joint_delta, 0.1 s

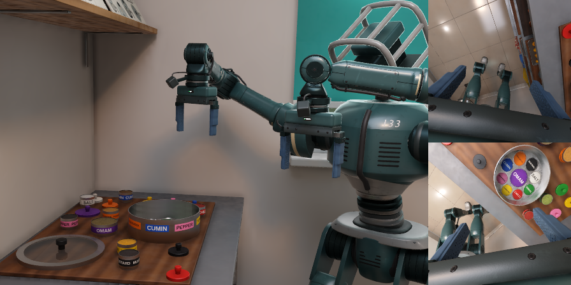R joints -9 112 32 103 -62 106 -155, 352 -407 1187, 0 0 -100, 0 -100 0, 110. L joints 117 11 -94 77 -65 97 -113, 459 4 1154, 0 0 -100, 0 -100 0, 110. Torso joints 405. Base. Camera 1385 462 1361, -78 -61 -15, -62 79 3

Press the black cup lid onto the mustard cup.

R502498500501499501500500 L501499500500500501501500 B504496499
